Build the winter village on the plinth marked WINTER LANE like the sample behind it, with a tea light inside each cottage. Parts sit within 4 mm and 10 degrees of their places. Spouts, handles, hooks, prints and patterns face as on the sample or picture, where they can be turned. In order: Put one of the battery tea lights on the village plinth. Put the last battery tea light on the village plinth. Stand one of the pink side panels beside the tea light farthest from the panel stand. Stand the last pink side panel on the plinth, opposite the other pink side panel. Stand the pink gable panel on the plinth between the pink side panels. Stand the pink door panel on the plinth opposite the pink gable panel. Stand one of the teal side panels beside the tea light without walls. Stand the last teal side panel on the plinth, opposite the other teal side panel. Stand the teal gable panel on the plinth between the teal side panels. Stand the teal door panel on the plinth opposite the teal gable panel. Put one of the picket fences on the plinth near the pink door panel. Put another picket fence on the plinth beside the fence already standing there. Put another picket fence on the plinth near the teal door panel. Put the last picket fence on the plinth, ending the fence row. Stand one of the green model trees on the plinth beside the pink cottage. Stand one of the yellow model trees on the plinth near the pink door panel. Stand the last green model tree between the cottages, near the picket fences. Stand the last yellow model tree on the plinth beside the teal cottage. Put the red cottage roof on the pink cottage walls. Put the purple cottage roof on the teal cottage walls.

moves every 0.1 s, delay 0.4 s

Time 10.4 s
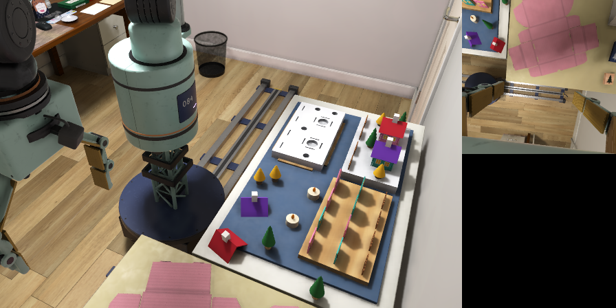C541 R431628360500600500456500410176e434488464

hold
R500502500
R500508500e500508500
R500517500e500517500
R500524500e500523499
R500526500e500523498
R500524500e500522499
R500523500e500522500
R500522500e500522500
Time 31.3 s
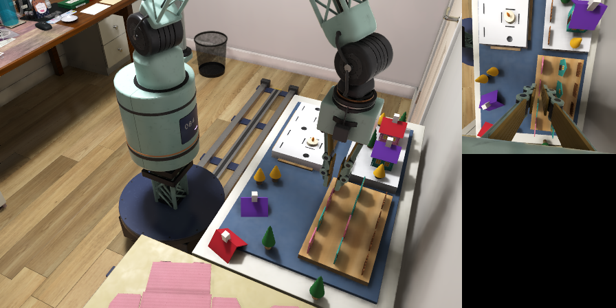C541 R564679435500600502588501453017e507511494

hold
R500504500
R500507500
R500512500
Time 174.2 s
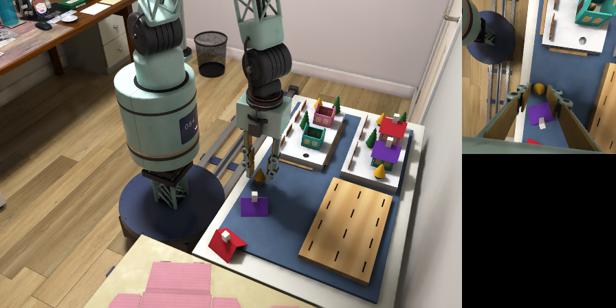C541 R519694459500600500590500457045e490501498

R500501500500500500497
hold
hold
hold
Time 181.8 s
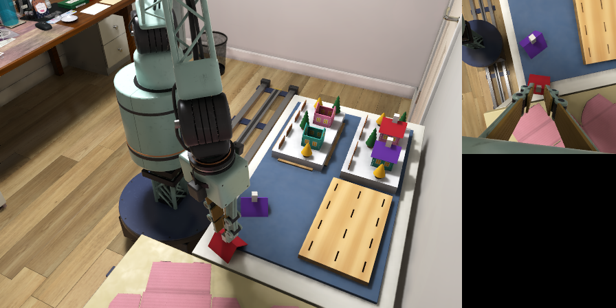C541 R495687404509599508570500429029e466512469

R500501500
hold
hold
R500501500500500500494
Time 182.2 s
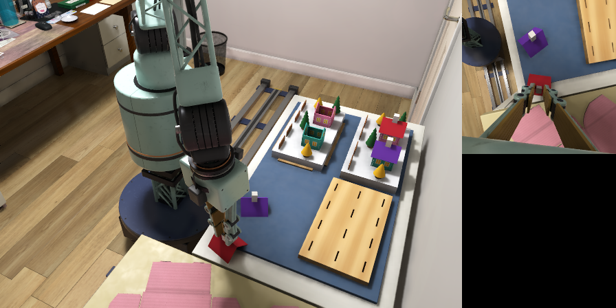C541 R495690404509599507570499429019e466514468

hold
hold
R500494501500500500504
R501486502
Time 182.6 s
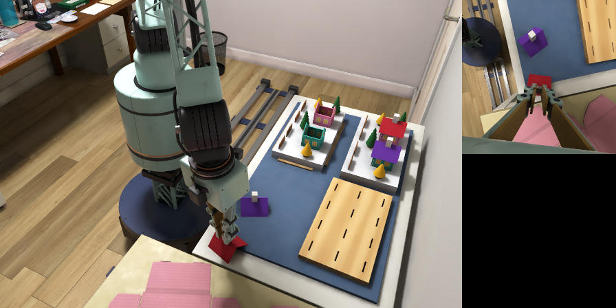C541 R495690404509599507570499429014e466514468

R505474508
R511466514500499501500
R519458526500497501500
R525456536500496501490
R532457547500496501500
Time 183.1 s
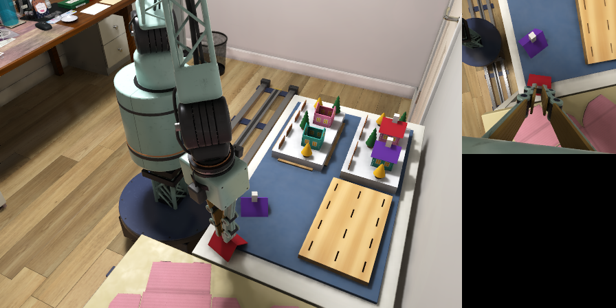C541 R495688404509599507570499429014e466512469

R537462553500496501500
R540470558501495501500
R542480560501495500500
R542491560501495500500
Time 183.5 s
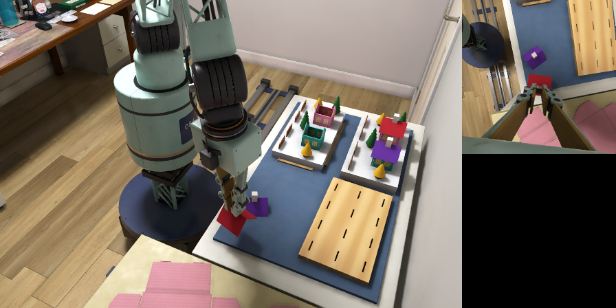C541 R502672414508600506572498431015e467502485

R542497561502495500500
R542500561502495500500
R542501561502494499504
R542501560501494499500
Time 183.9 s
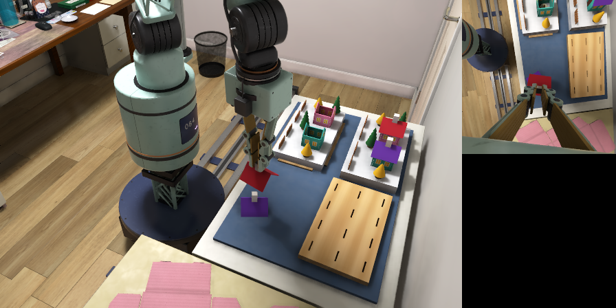C541 R518659437505600503576498436014e472491507

R540501559501495499500
R540501558502495500500
R540501558502495500500
R541501558502495500500
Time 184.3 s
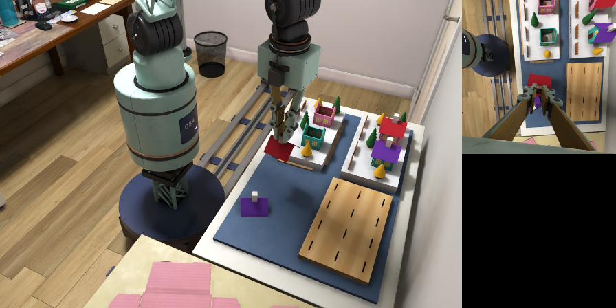C541 R535658462503600502581499441013e478488522

R540500558502495499500
R540501556502495499500
R538501555502495499500
R534505549502496500500
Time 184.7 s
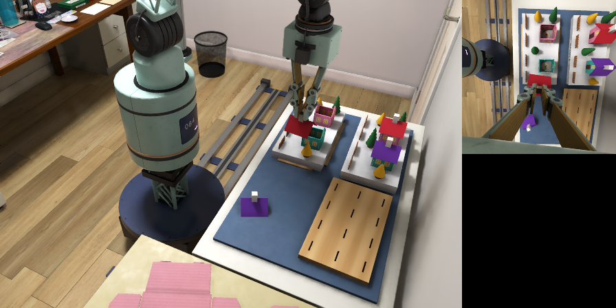C541 R551658486501600500585499447013e485486533

R528510541502497499500
R521519529502498499500
R513524519
R507524509502499499500
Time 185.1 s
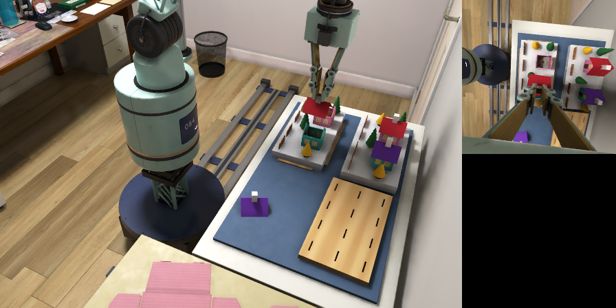C541 R567658510500600498589500453014e493487544

R503520503
R501511500
hold
R499501500
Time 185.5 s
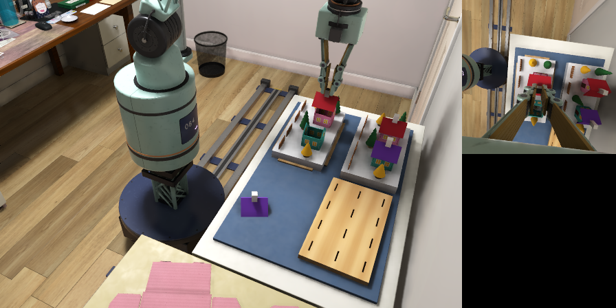C541 R575664523499600499590500456014e502490548

hold
hold
hold
R501503500
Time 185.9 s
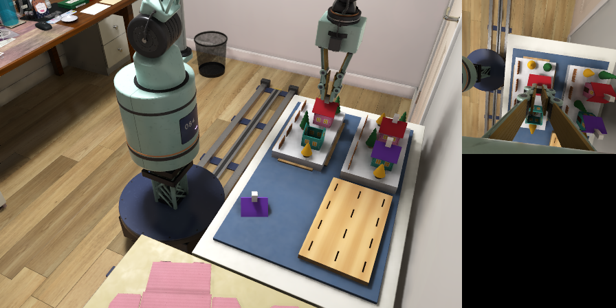C541 R576669524500600500590500457014e506492546

R501505501499500500500
R501507501
R500506501
R499505499
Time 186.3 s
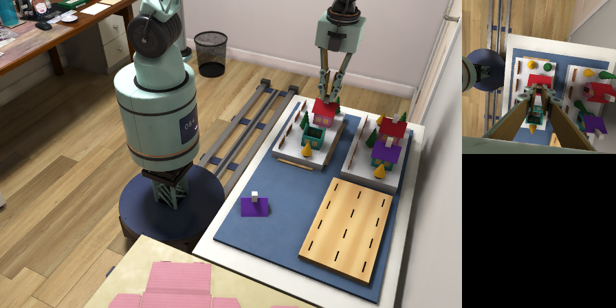C541 R576670524500600500590500457014e506492546

R499503500
hold
hold
R500501500500500500513
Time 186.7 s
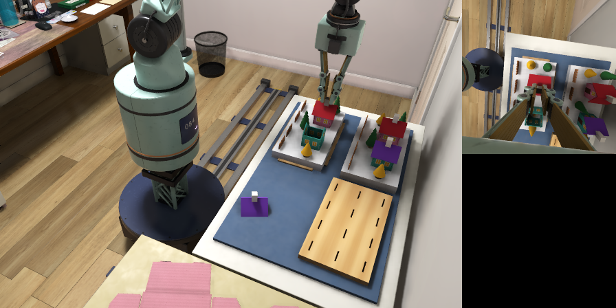C541 R576672524500600499590500457014e509494546

hold
hold
hold
R500499500
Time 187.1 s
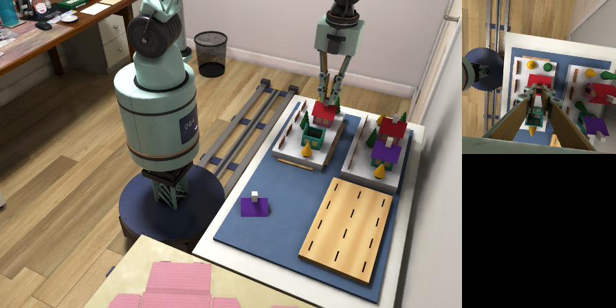C541 R576672524500600498590499457014e508493546

hold
hold
hold
R500495500
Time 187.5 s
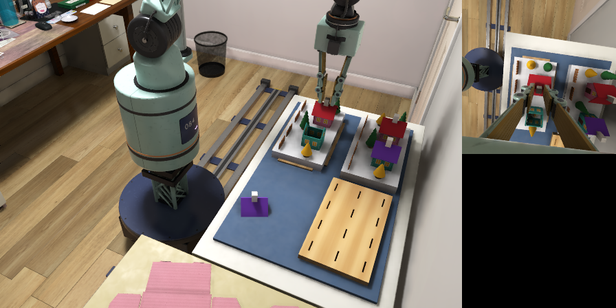C541 R576673524500600499590499457027e509494546

R500489499500500500503
R499484498
R497483496500499500500
R492488489500498500500
R486494480500497500500
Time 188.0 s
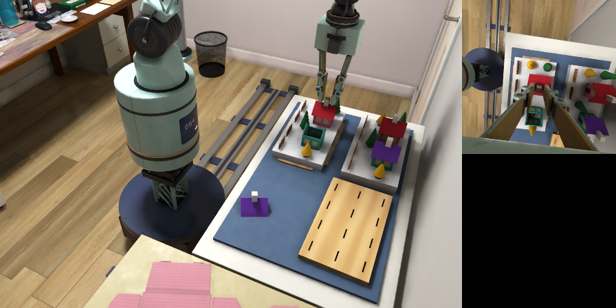C541 R576670524500600499590499457027e507493547

R477499469501496501500
R470499460500494501500
R464500450500493500500
R461500445499492500500
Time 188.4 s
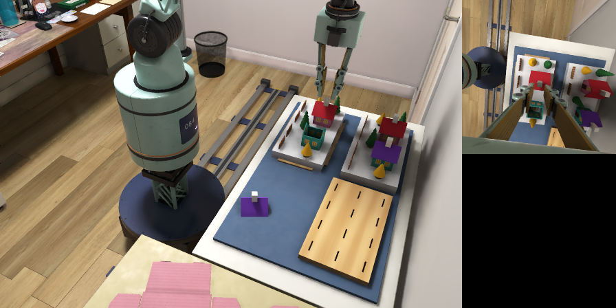C541 R574665521501600499591499459030e502490547

R458500441499492501500
R457500441498492502500
R457501441498492502500
R458503441498492502500
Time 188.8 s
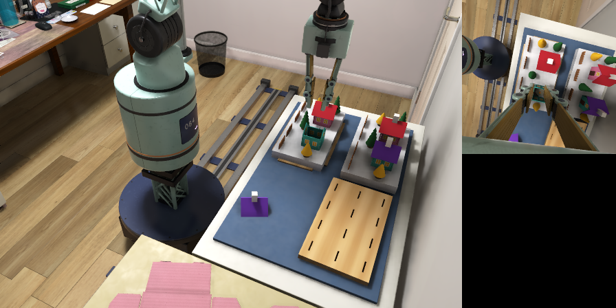C541 R561665503501600501594499467030e496489539

R457508440498492502500
R457513441497491502500
R458518442497491502500
R460520444497492502500
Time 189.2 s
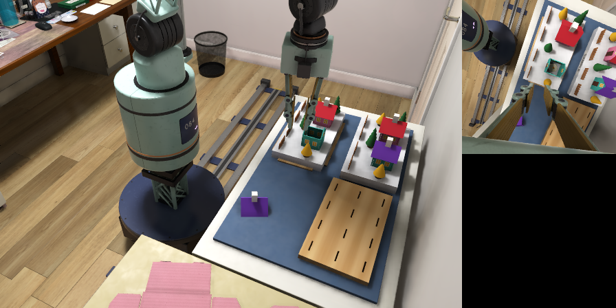C541 R544665479502600502598499478030e488489527

R464523449497493502500
R469523457497494502500
R477521468497496502500
R484518477497497502500
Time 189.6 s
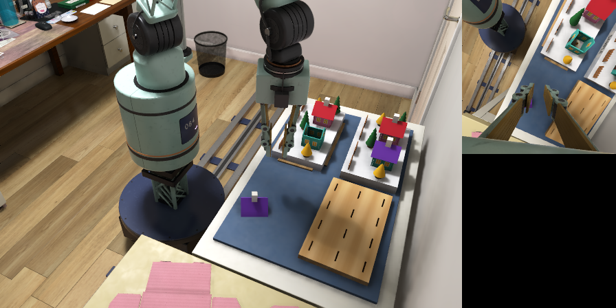C541 R527671455502600502600499491030e482492512

R491514488
R496510495498499501500
hold
hold
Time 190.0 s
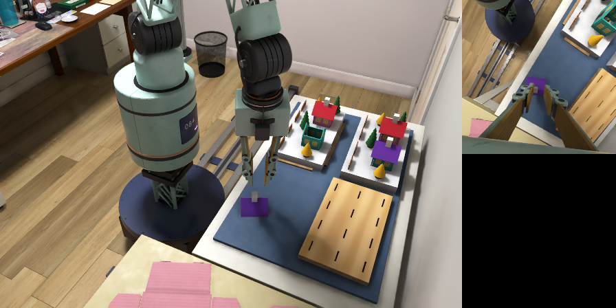C541 R516680438501600502600499498030e480498497

hold
hold
R500503500
R500507500
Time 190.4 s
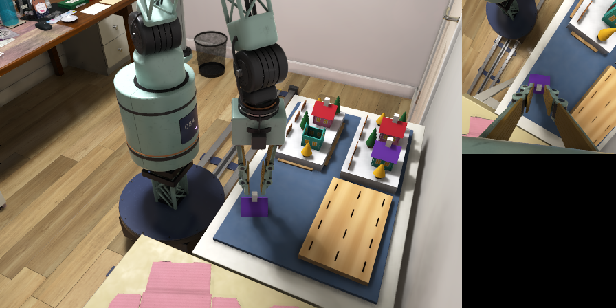C541 R514683436501600501600499500030e480501493

R501511499
R501512499
R500511499
R500509500500500500480
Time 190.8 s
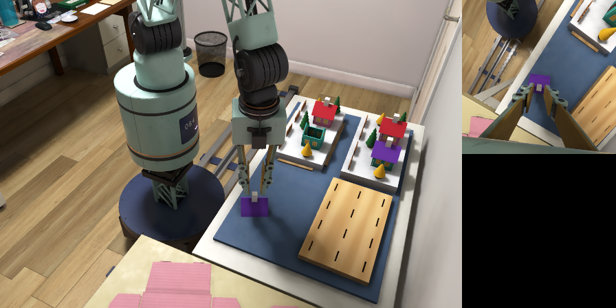C541 R514684436500600500600500500030e481501493

R500505500
hold
hold
R500500500
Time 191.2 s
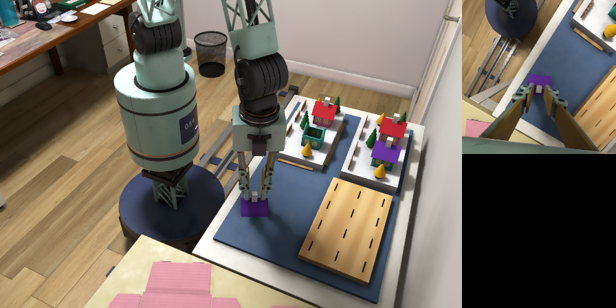C541 R514688436500600500600500500030e483503490

R500500500500500500494
hold
hold
R501495501
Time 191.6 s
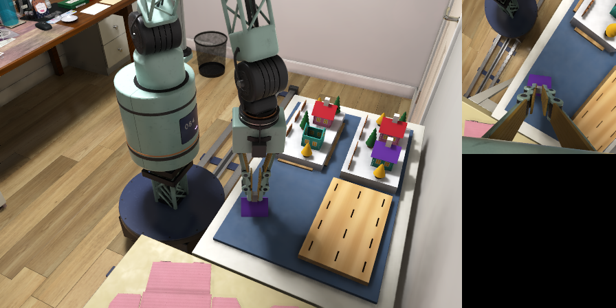C541 R514689436500600500600500500014e483504489

R503488503500501500504
R508477509500502500500
R513470517500503500500
R521464526500505501500
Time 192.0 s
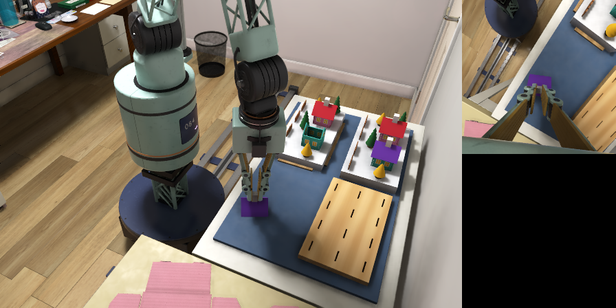C541 R514689436500600500600500500013e483504489

R528462534501507501500
R535461541501509500500
R539463546502510499500
R542469550502511499500
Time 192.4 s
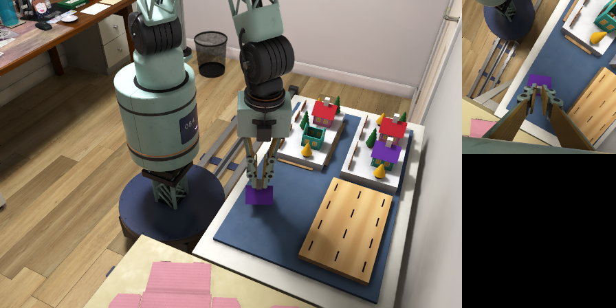C541 R518679441500600499600500496014e482499497

R543477552503511499500
R543487552503511499500
R542495551503510498500
R540501548503510498500
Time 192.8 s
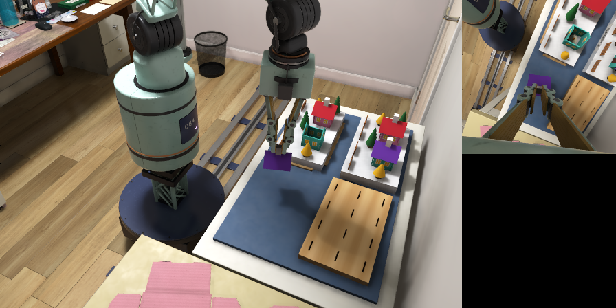C541 R532663458499600498599500483014e482491516

R536503544502509498500
R530508536502508498500
R524514528502506499500
R516521519503504499500
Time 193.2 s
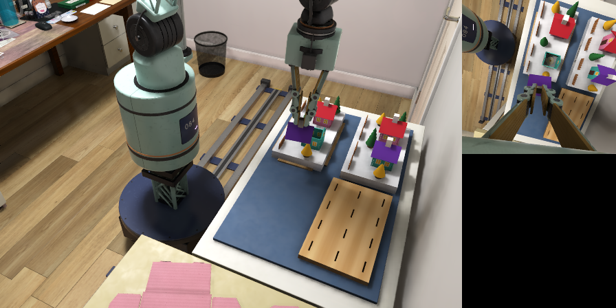C541 R549658479499600498595501468014e486488529

R509523511
R504520505502501498500
R501515501
R500508500
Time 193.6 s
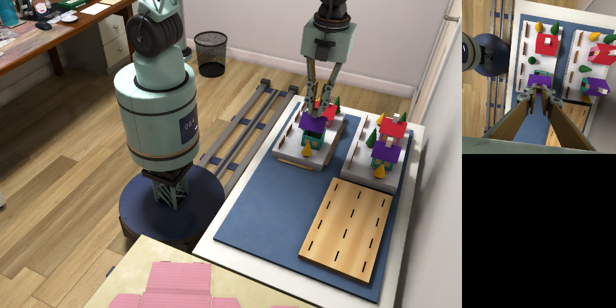C541 R561662493499600498591501458014e493489535

hold
hold
hold
R499503500
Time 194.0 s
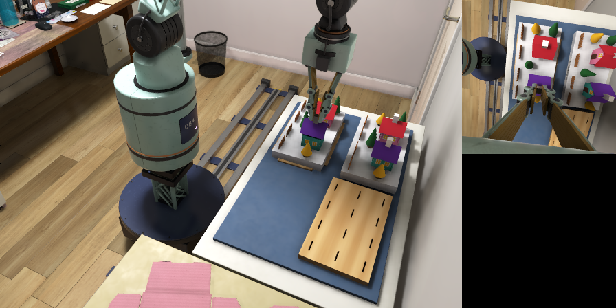C541 R562669495500600500590500457014e499492532

R499506500
R500507500
R500506500
R500504500
